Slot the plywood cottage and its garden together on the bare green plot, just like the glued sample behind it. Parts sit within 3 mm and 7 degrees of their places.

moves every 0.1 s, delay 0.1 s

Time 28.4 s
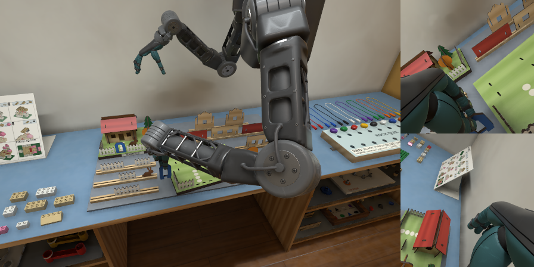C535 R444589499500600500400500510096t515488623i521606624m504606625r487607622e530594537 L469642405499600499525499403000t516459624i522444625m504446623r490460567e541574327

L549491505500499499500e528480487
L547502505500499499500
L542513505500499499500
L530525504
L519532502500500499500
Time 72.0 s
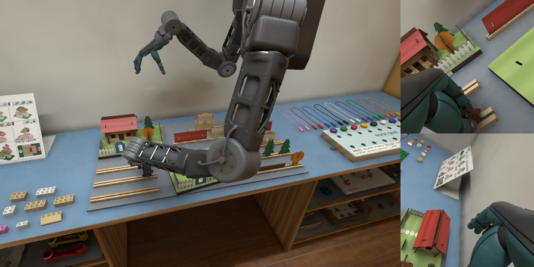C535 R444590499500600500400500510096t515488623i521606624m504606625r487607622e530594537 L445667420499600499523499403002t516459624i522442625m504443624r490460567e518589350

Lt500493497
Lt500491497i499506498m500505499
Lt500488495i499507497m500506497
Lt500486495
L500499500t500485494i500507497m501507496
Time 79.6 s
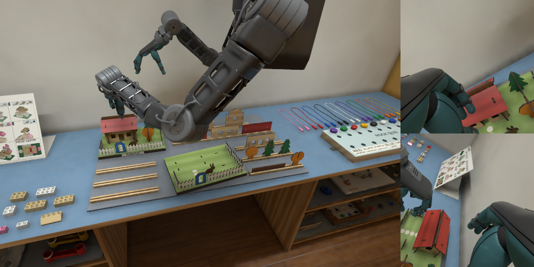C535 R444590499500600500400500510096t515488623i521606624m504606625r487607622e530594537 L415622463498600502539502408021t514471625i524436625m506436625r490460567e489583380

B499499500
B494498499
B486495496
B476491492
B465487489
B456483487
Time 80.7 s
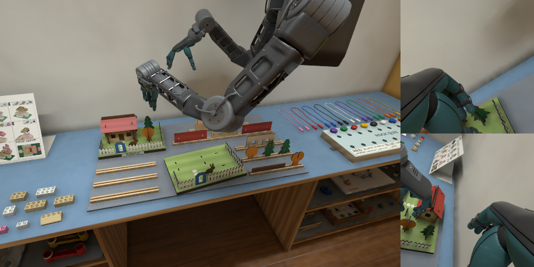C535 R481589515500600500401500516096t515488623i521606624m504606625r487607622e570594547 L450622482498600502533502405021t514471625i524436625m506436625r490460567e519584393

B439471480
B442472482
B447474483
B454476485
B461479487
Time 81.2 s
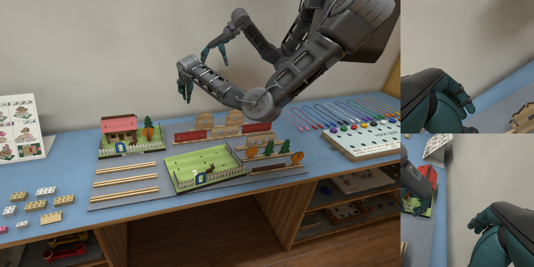C535 R520590532500600500403500523096t515488623i521606624m504606625r487607622e611594557 L487622500499600502526502403021t514471625i524436625m506436625r490460567e548584407

B469483490
B478488493
B487493496
hold
hold
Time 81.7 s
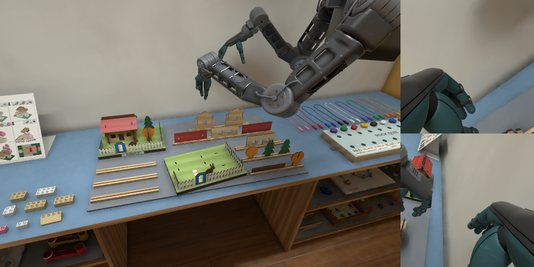C535 R539590540500600500404500527096t515488623i521606624m504606625r487607622e631594562 L505622509499600502523502403021t514471625i524436625m506436625r490460567e563584414

hold
hold
hold
hold
L501500497499500500500
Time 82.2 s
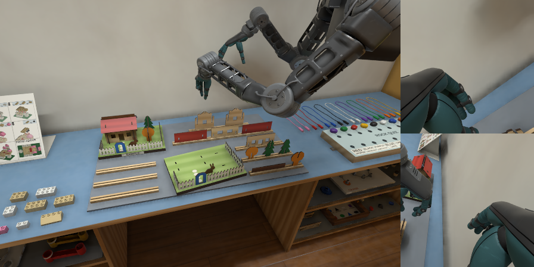C535 R539590540500600500404500527096t515488623i521606624m504606625r487607622e630594562 L504622509499600502523502403021t514471625i524436625m506436625r490460567e563584414

L503502495
L503514496499500499500
L501528499499500499500
L500539502
L500545503
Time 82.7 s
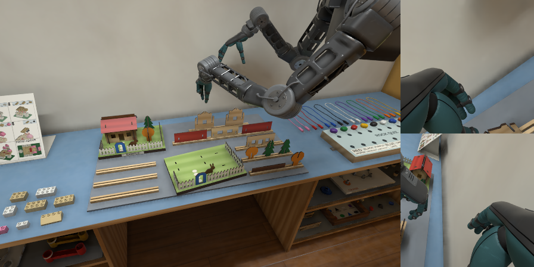C535 R539590540500600500404500527096t515488623i521606624m504606625r487607622e630594562 L505630508500600500523500403021t514471625i524436625m506436625r490460567e565585415

L500542503
L499534504
L498526503
L499520502
L500511500
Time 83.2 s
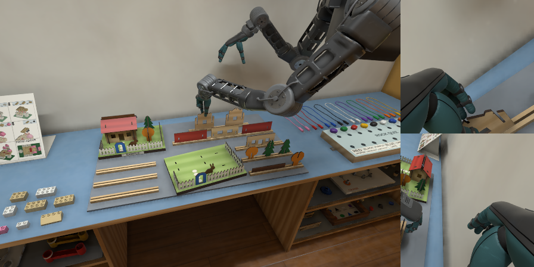C535 R539590540500600500404500527096t515488623i521606624m504606625r487607622e630594562 L505649510500600500523500403021t514471625i524436625m506436625r490460567e567586420

hold
L500500500
hold
Lt501492500i498503500m498504501
Lt501491499m498505499
Lt501490499i498503500m499505499
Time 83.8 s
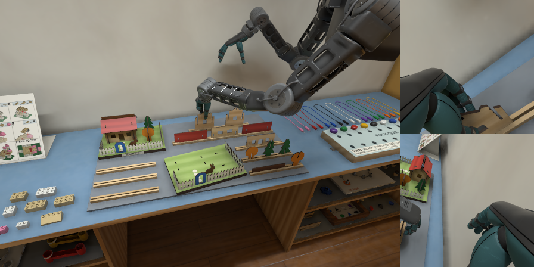C535 R539590540500600500404500527096t515488623i521606624m504606625r487607622e630594562 L505651509500600500523500403013t515466625i522438625m504438626r490460567e567586420

Lt501491498i499503500m500506498
Li500504500m500506499
Li500504499m500505498
Lt500495499i500505499m500506498
Lt500493498i499505498m500507496
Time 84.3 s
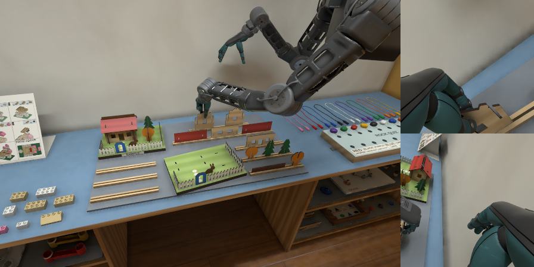C535 R539590540500600500404500527096t515488623i521606624m504606625r487607622e630594562 L505651510500600500522500403001t516460624i522443625m504444624r490460567e567586420

Lt501490497
Lt501488496i499505499m500507496
Lt501487496i500503500
Lt501486495m501507497
hold
hold
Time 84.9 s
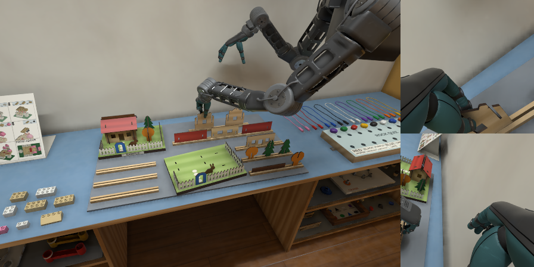C535 R539590540500600500404500527096t515488623i521606624m504606625r487607622e630594562 L505651510500600500522500403000t516458624i521444625m504444624r490460567e567586420

hold
L500491500
L500481500
L498470496500497500500
L496465489500493500500
L492468480500488500500
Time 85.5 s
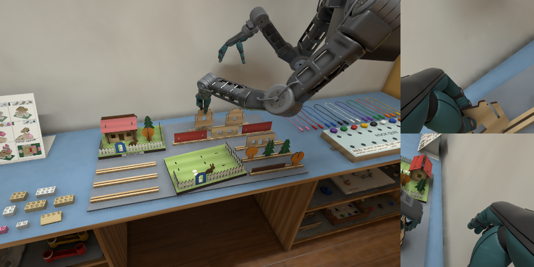C535 R539590540500600500404500527096t515488623i521606624m504606625r487607622e630594562 L505643509499600500524500403000t516458624i521442626m504445624r490460567e566586418

L489475474500484500500
L488483471500482499500
L488489470500481499500
L487494469500481500500
L487497469500481500500
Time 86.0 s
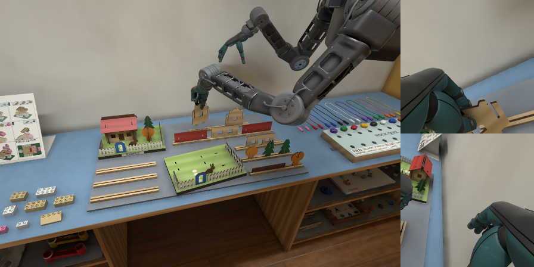C535 R539590540500600500404500527096t515488623i521606624m504606625r487607622e630594562 L499631496500600500551500414000t516458624i521442626m504445624r490460567e570588407

L487499469500481499500
L487501469500481500500
L487502469500481500500
L487503470500481500500
L486504469500481500500
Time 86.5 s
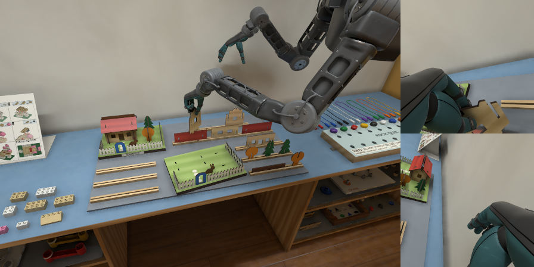C535 R539590540500600500404500527096t515488623i521606624m504606625r487607622e630594562 L493631479500600501578501437000t516458624i521442626m504445624r490460567e575590400

L487504469500481500500
L487505469499481499500
L487505470500481500500
L487506470500481500500
L487506469500481500500
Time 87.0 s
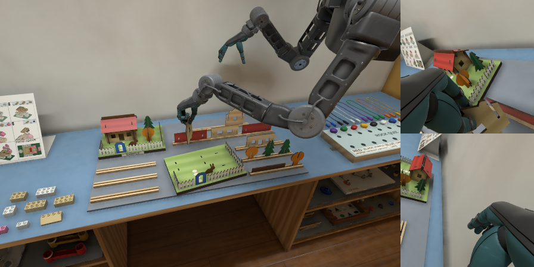C535 R539590540500600500404500527096t515488623i521606624m504606625r487607622e630594562 L486633462500600502595500468000t516458624i521442626m504445624r490460567e580592397

L487506469500481500500
L487507469500481500500
L487509470500481499500
L487509470500481499500
L487511471499482500500
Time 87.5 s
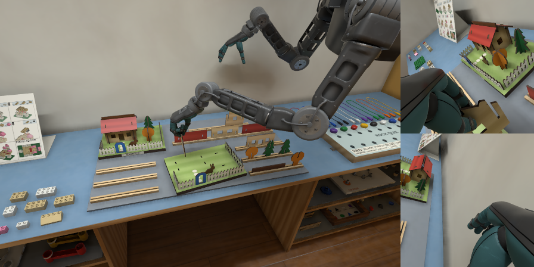C535 R539590540500600500404500527096t515488623i521606624m504606625r487607622e630594562 L479637445501600502600499503000t516458624i521442626m504445624r490460567e582593398

L489514474499484500500
L493516483500489500500
L496515491500494500500
L499509497
hold
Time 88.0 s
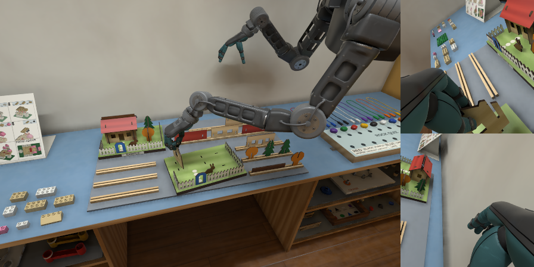C535 R539590540500600500404500527096t515488623i521606624m504606625r487607622e630594562 L474644434501600503596499527000t516458624i521442626m504445624r490460567e581593401

L500500500
hold
hold
L501500500500502502500
L501500500500503503500
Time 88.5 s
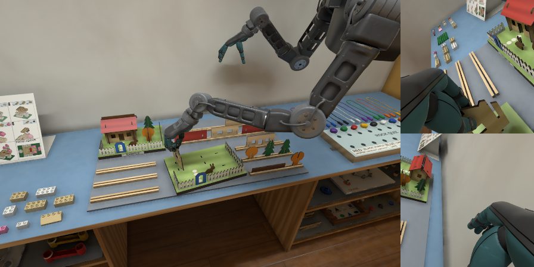C535 R539590540500600500404500527096t515488623i521606624m504606625r487607622e630594562 L474645434500600502596500526000t516458624i521442626m504445624r490460567e581593401

L502500499501504504500
L501500500501504504500
L501500499501504504500
L501500500501504504500
L501500500501504504500
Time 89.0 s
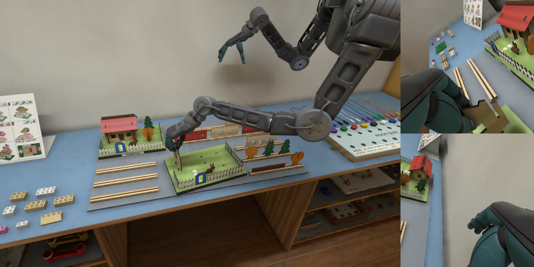C535 R539590540500600500404500527096t515488623i521606624m504606625r487607622e630594562 L475645434493600504598506520000t516458624i521442626m504445624r490460567e584594398

L502501500501504503500
L501501500501503502500
hold
L500499500
hold
hold
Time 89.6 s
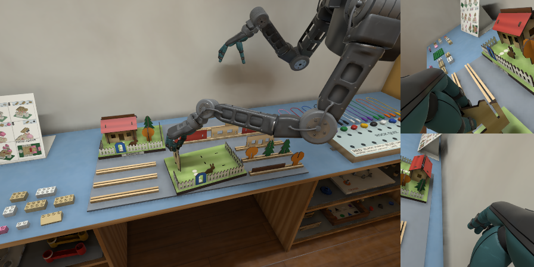C535 R539590540500600500404500527096t515488623i521606624m504606625r487607622e630594562 L475645434490599505598510515000t516458624i521442626m504445624r490460567e587594395

L499501500500499500500
L499502500
hold
L500502500
L500504500
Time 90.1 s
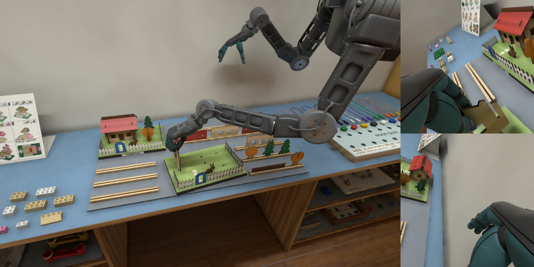C535 R539590540500600500404500527096t515488623i521606624m504606625r487607622e630594562 L475646434490599505598510516000t516458624i521442626m504445624r490460567e587594396

L500506500
L500508500
L500508500
hold
hold
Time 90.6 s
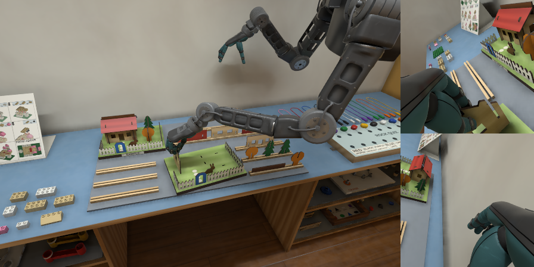C535 R539590540500600500404500527096t515488623i521606624m504606625r487607622e630594562 L475649434490599505598509516000t516458624i521442626m504445624r490460567e587595396

hold
Lt499499500i500504499m500504499
Lt499500500i500501500m500501500
Lt500501500i500499500m500499500
L500500500t500502499i499496500m500496500
L500491500t500504500i499494500m500494500
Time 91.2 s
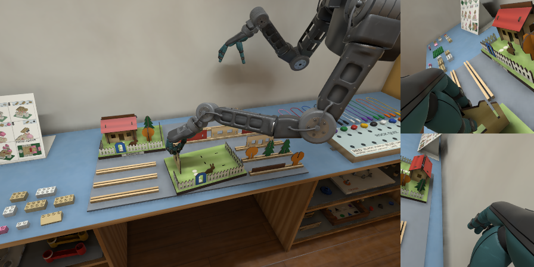C535 R539590540500600500404500527096t515488623i521606624m504606625r487607622e630594562 L475649434489599505598510516002t516460624i521441626m504445624r490460567e587595396

L500481500t499511500i501492500m501490501
L500474500i502496499m501494501
L503473503500502500500t499507500m502497501
L511477513499506500500e502498490
L519483522499511500500i501501500m501500500e505499489
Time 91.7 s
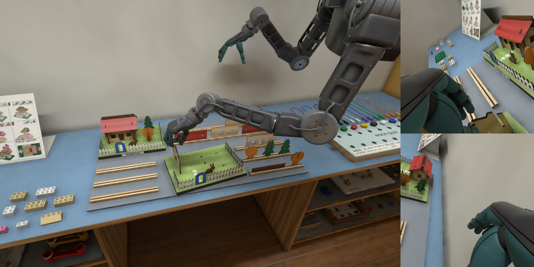C535 R539590540500600500404500527096t515488623i521606624m504606625r487607622e630594562 L476638435489599505598510514020t515470624i523435625m505436625r490460567e587594395

L527489530499516499500
L532493536499519499500
L533495538499520499500
L533497538498520499500
L532498538498519500500
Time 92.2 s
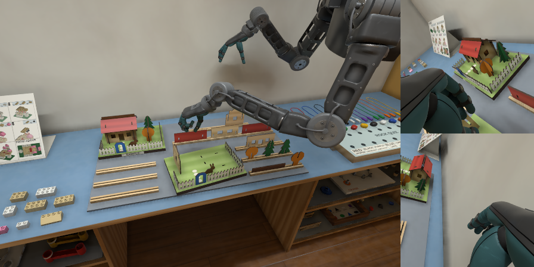C535 R539590540500600500404500527096t515488623i521606624m504606625r487607622e630594562 L491633452492600505598509483020t515471624i523436625m506436625r490460567e591594390

L533499538499519500500
L533500537499520499500
L532500537499520499500
L532500537499519499500
L533501538499519499500
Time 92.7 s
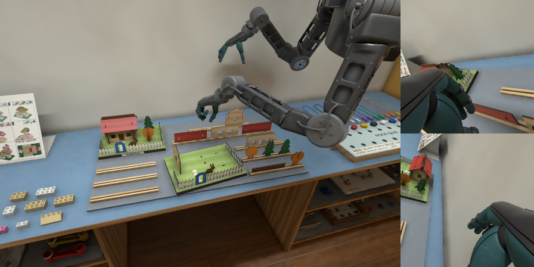C535 R539590540500600500404500527096t515488623i521606624m504606625r487607622e630594562 L510633475495600505584507446020t515471624i523436625m506436625r490460567e591594390

L533501538498520499500
L533501538498520499500
L533502538499519499500
L533502538499519499500
L533503537499520499500
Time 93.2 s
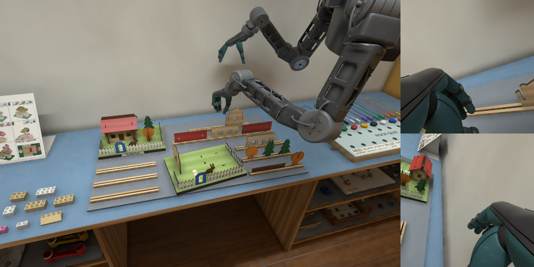C535 R539590540500600500404500527096t515488623i521606624m504606625r487607622e630594562 L526634493497600503562504422020t515471624i523436625m506436625r490460567e588595394

L532504538499520499500
L532507538498519499500
L531508537498518500500
L526512531499516500500
L519516523500512499500
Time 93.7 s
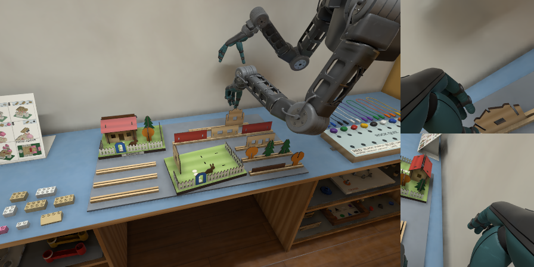C535 R539590540500600501404500527096t515488623i521606624m504606625r487607622e630594562 L543637513498600500531501405020t515471624i523436625m506436625r490460567e583595405

L510522513500506499500
L502525506
L500525502
L499520502
L499511501
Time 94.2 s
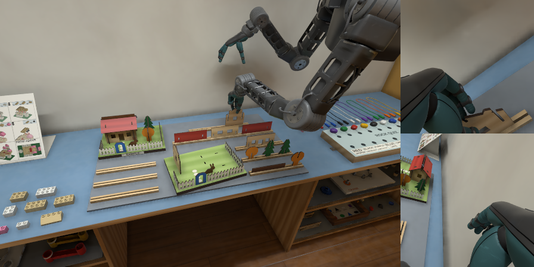C535 R539590540500600500404500527096t515488623i521606624m504606625r487607622e630594562 L546649519499600500523500403020t515471624i523436625m506436625r490460567e583595411

hold
hold
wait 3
Lt500494500i498503500m498504500
hold
Lt500493500i499503500m499505499
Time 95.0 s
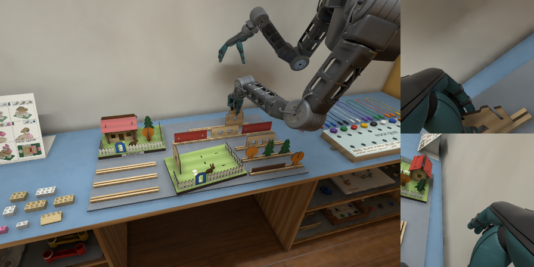C535 R539590540500600500404500527096t515488623i521606624m504606625r487607622e630594562 L546651519499600500523500403016t515468624i522437625m505438625r490460567e583595412

Lt501492499i500503500m500505498
Lt501492499i500503500m500506498
Li499504500m500505499
Lt500495499i499505499m500505499
Lt500493498i499505499
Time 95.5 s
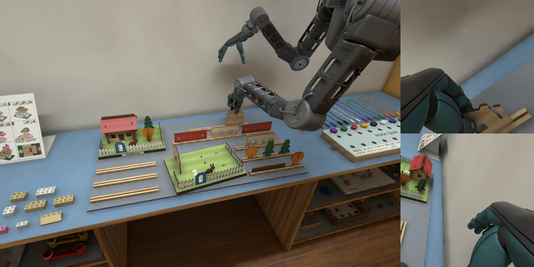C535 R539590540500600500404500527096t515488623i521606624m504606625r487607622e630594562 L546651519499600500523500403002t516460624i521443625m504444624r490460567e583595412

Lt500490497i500506498m500506498
Lt501487496i500506498
Lt501486495i500507497m500507496
Lt501485494
L500499500i499507497
L500491500
L500481500
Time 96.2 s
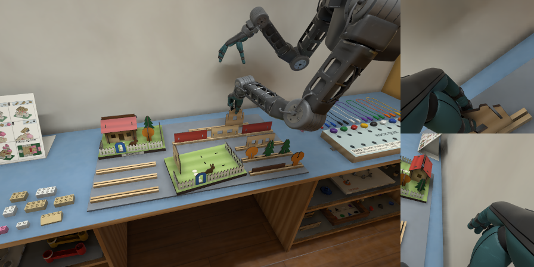C535 R539590540500600500404500527096t515488623i521606624m504606625r487607622e630594562 L546650519499600500523500403000t516459624i521445624m504445624r490460567e583595412

L497470496500497500500
L494463490500493500500
L489466480500488500500
L484473473500484500500
L482481470500481499500
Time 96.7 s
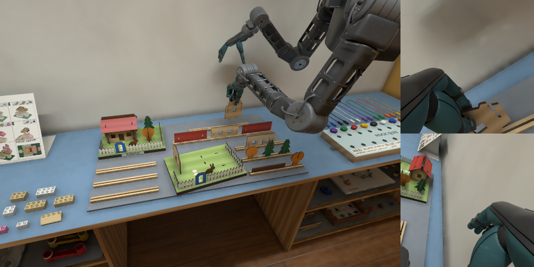C535 R539590540500600500404500527096t515488623i521606624m504606625r487607622e630594562 L543634513499600500536501407000t516458624i521444625m504445623r490460567e583595408

L482487470500481499500
L482493470500481500500
L481495469500481500500
L481497469500481500500
L481498470500481500500
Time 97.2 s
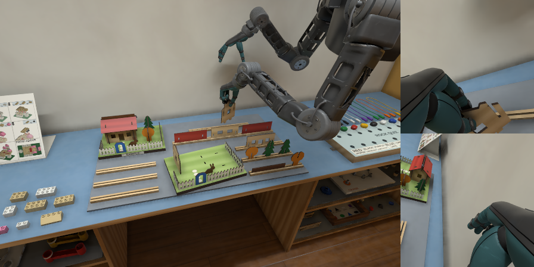C535 R539590540500600500404500527096t515488623i521606624m504606625r487607622e630594562 L533629496500600501566501425000t516458624i521444625m504445623r490460567e589596399

L482500470500480500500
L482501470500480500500
L481502469500481500500
L481502469500481500500
L481503470500481500500e506500495
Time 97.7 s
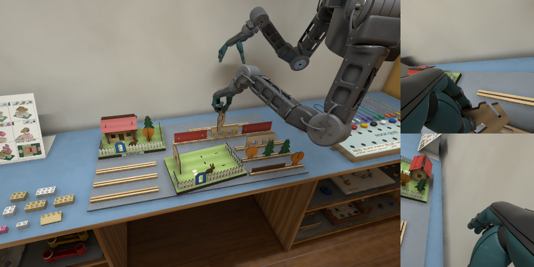C535 R539590540500600500404500527096t515488623i521606624m504606625r487607622e630594562 L523629480500600502588501453000t516458624i521444625m504445623r490460567e596597394

L482503470500481500500
L481504470499481499500
L482505470499481499500
L481506470500481500500
L481507469500480500500
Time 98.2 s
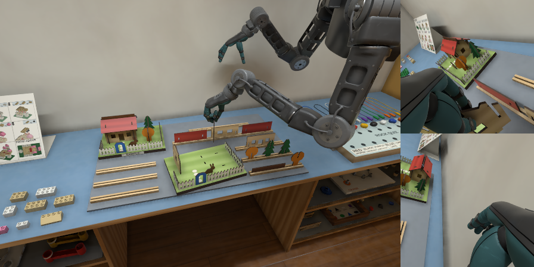C535 R539590540500600500404500527096t515488623i521606624m504606625r487607622e630594562 L513631463500600502599500487000t516458624i521444625m504445623r490460567e599597393

L481510469500480500500
L482512471500481500500
L484518472500483500500
L485522475500485500500
L490523484500490500500
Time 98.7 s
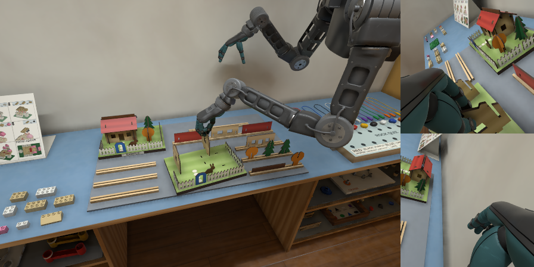C535 R539590540500600500404500527096t515488623i521606624m504606625r487607622e630594562 L504638447500600502598499521000t516458624i521444625m504445623r490460567e601598395

L495519493500495500500
L499511499
hold
hold
hold
hold
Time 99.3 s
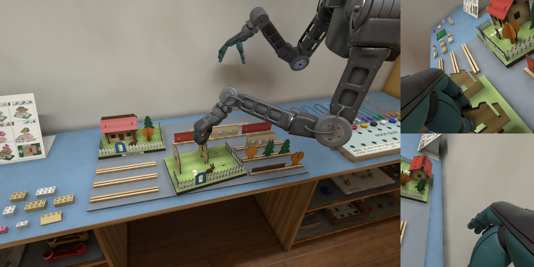C535 R539590540500600500404500527096t515488623i521606624m504606625r487607622e630594562 L502645444500600503596499528000t516458624i521444625m504445623r490460567e601598397

L501501500499502502500
L502503499499503503500
L502503499
L500502500e498499496
L499504500
